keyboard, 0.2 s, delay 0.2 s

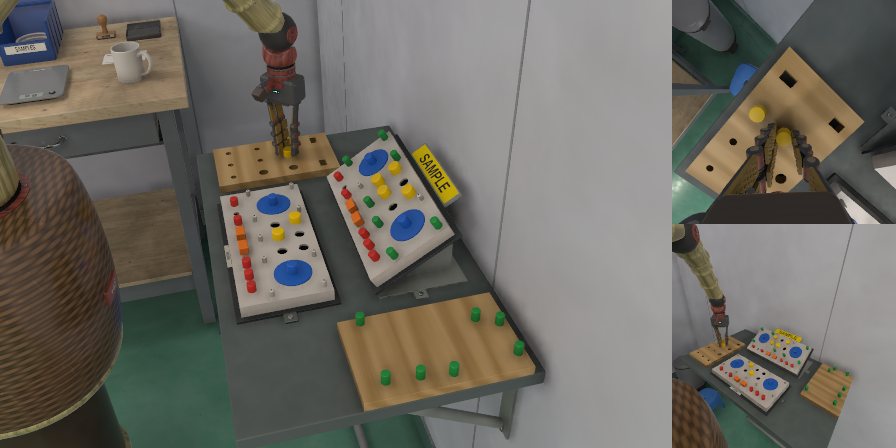R -148 803 1396, 0 100 -1, 85 0 -53, 22. Base. Camera 848, -3 60 80, 100 4 0

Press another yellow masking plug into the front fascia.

> a1 r19 s28 e1 x22
